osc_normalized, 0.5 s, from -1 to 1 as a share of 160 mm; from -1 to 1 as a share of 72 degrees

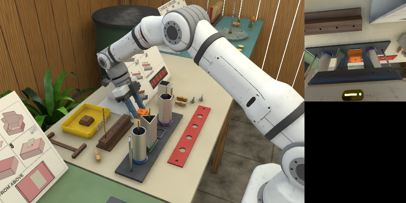R 615 -184 93, -48 -5 -88, 10 -99 0, 43. Base. Camera 150 509 686, 42 -72 -55, -86 -51 1

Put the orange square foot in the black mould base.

[-0.388, -0.037, -0.228, 0.000, 0.000, 0.000, 0.40, 0.000, 0.000, 0.000]
